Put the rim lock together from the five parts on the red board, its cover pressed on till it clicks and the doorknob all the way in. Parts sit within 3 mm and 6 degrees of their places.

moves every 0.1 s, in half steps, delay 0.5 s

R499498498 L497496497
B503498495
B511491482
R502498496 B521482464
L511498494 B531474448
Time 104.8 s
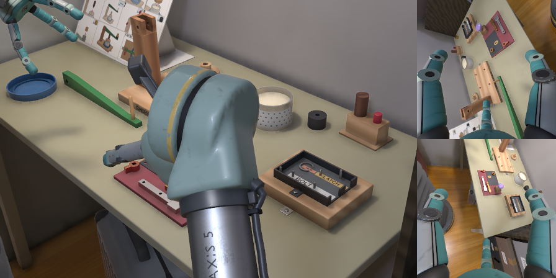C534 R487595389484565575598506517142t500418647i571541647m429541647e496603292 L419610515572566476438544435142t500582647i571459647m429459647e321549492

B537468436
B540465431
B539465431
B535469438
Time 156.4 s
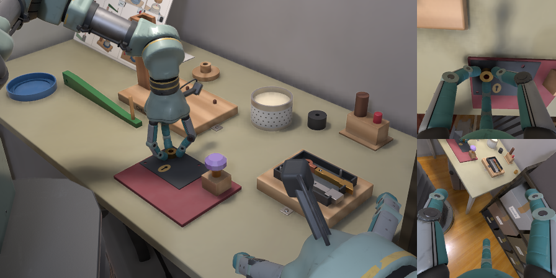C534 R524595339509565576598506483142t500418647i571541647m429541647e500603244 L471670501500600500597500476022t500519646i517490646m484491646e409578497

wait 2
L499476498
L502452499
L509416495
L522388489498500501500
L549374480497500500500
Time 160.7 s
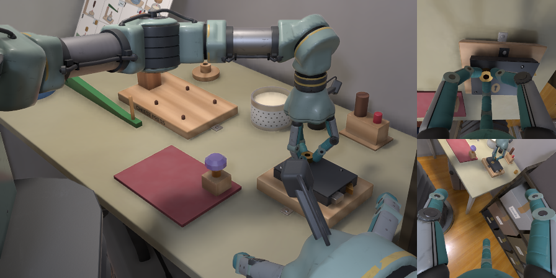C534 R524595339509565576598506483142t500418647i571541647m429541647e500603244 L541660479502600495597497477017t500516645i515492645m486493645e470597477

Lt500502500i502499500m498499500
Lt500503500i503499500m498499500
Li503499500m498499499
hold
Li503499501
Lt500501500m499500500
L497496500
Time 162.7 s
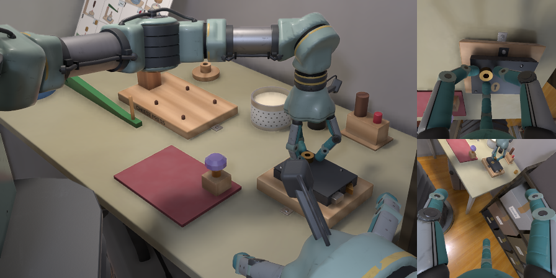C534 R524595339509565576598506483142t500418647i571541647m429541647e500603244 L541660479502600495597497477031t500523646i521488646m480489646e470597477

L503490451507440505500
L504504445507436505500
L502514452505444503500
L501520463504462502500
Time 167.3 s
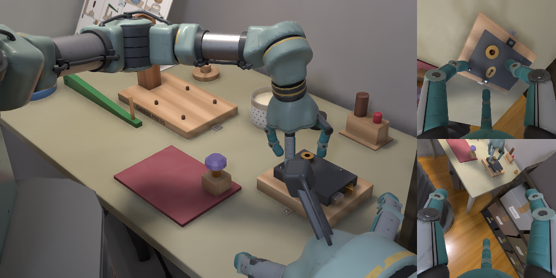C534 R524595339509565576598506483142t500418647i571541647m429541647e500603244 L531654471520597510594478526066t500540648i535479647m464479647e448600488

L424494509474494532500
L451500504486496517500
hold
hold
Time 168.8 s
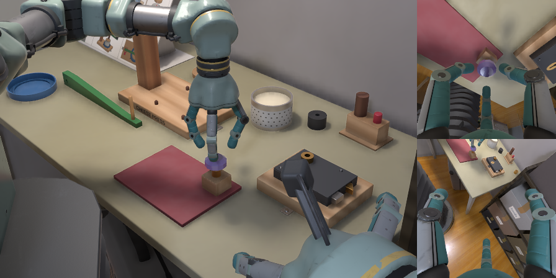C534 R524595339509565576598506483142t500418647i571541647m429541647e500603244 L496650475499599490591505542053t500534647i530483646m470483646e427590495

hold
hold
hold
hold
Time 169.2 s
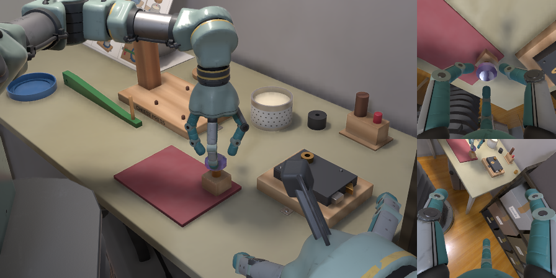C534 R524595339509565576598506483142t500418647i571541647m429541647e500603244 L496656474499599489591505542053t500534647i530483646m470483646e427591495

hold
Lt500495500i496502500m504502500
hold
Lt500495500i496502500m504502500
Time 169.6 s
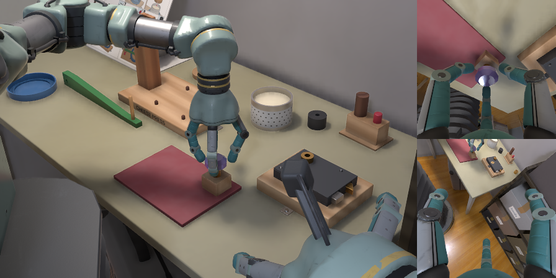C534 R524595339509565576598506483142t500418647i571541647m429541647e500603244 L496658474499599490591505542053t500534647i530483646m470483646e428592495

Lt500495500i496502500m504502500
Lt500495500i496502500m504502500
Lt500501500i496502500m504502500
Lt500497499i496503499m504503499
L497498500t500490496i489507495m511507495
Lt500483493i482511491m518510491
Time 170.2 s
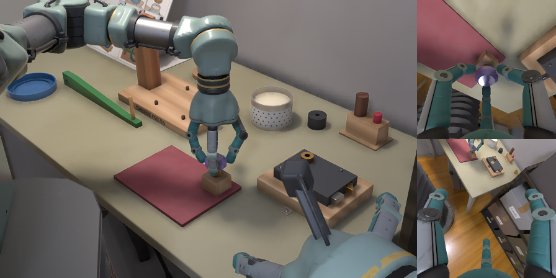C534 R524595339509565576598506483142t500418647i571541647m429541647e500603244 L496658474499599490591505542044t500529647i526485646m474485646e428592495

Lt500483493i480512490m520511490
hold
hold
L499482498
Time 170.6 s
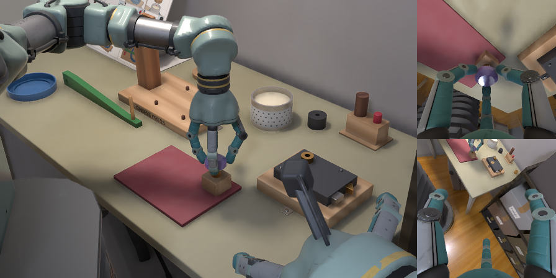C534 R524595339509565576598506483142t500418647i571541647m429541647e500603244 L496658474499599490591505542040t500528647i524486647m476486646e428592495

L499468498
L499450498
L497444497
L497446497
L497454497
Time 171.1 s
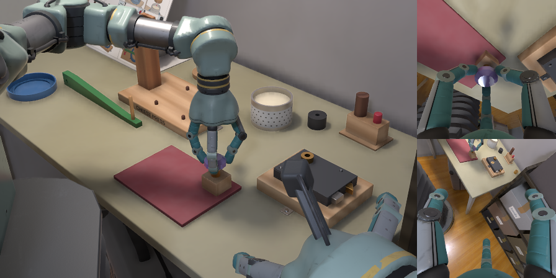C534 R524595339509565576598506483142t500418647i571541647m429541647e500603244 L496658474499599490591505542038t500526646i524487646m477486646e427592495

hold
L499482498
hold
hold
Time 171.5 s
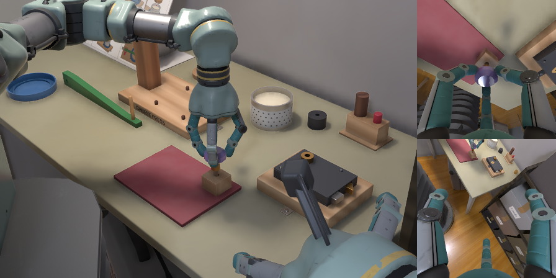C534 R524595339509565576598506483142t500418647i571541647m429541647e500603244 L496652474499599490591505542038t500526646i524487646m477486646e427590495

hold
hold
Li480511490m518512491
hold
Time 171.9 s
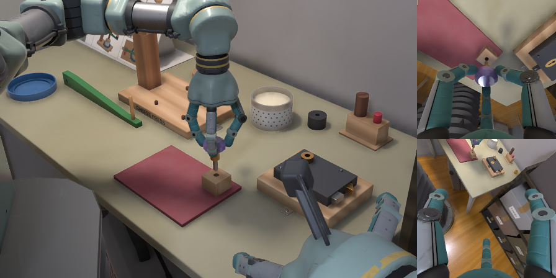C534 R524595339509565576598506483142t500418647i571541647m429541647e500603244 L496648474499599490591505542038t500526646i524487646m477486646e427589495

hold
L514490501
L534482503500498500500
L565478506
L591476510501496502500
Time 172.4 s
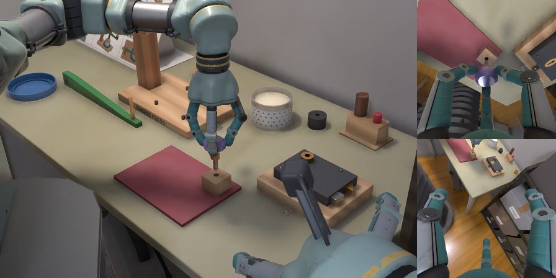C534 R524595339509565576598506483142t500418647i571541647m429541647e500603244 L496648474499599490591505542038t500526646i523487646m476486646e427589495

L617478512503494500500
L635478515503492500500
L645478515503492500500
L645480515503492500500
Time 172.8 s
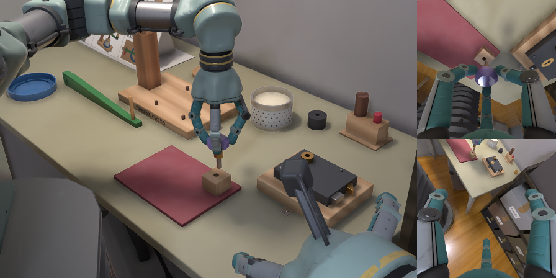C534 R524595339509565576598506483142t500418647i571541647m429541647e500603244 L500646474499599489591505542038t500526646i523487646m476487646e431590495

L634482514504494499500
L617486512504494499500
L586494509
L555502506
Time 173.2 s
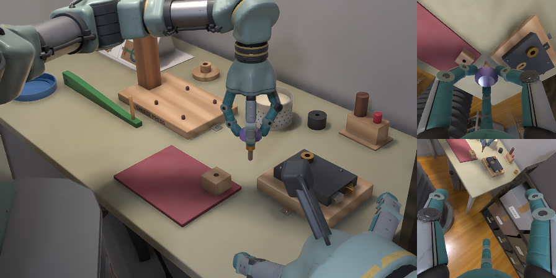C534 R524595339509565576598506483142t500418647i571541647m429541647e500603244 L519644477499599490589506545038t500526646i523487646m476487646e449592489

L528504503
hold
hold
hold
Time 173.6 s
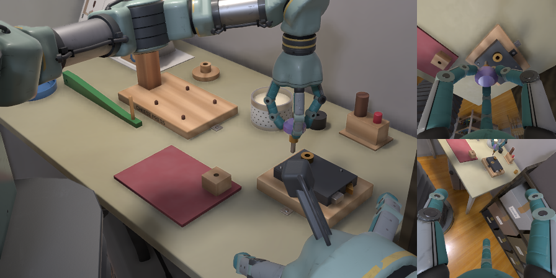C534 R524595339509565576598506483142t500418647i571541647m429541647e500603244 L538642479499600491588506548038t500527646i523487646m476487646e468590480

hold
hold
hold
L496496498
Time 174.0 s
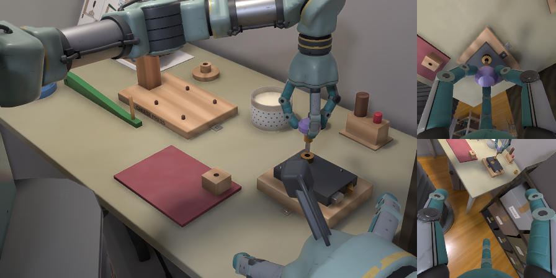C534 R524595339509565576598506483142t500418647i571541647m429541647e500603244 L542643480499600492587505548038t500526646i523487646m476487646e472589477

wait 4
L497500500499502498500
L496504501
L496508501497502497500
L494510499
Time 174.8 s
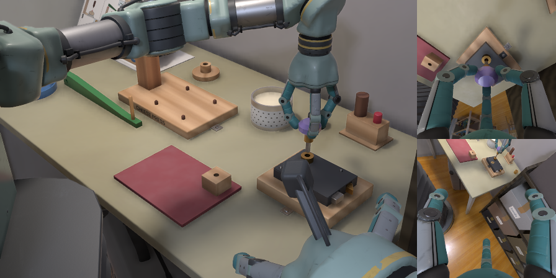C534 R524595339509565576598506483142t500418647i571541647m429541647e500603244 L541643480499600492587505548038t500526646i523487646m476487646e471590477

L496512498
L497512497
L499512498
L499512498
L497512497
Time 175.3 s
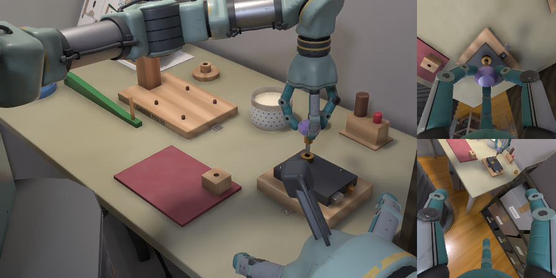C534 R524595339509565576598506483142t500418647i571541647m429541647e500603244 L541645480500600491588504548038t500526646i523487646m476487646e471591478

L497512497
L497512497
L499512498
L497512500
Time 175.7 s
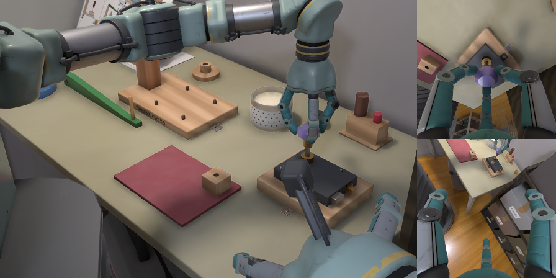C534 R524595339509565576598506483142t500418647i571541647m429541647e500603244 L541647480501600490588504547038t500526646i523487646m476487646e470592478

L497512500
L496512498
L496516498i482512491m519510491
L497496500
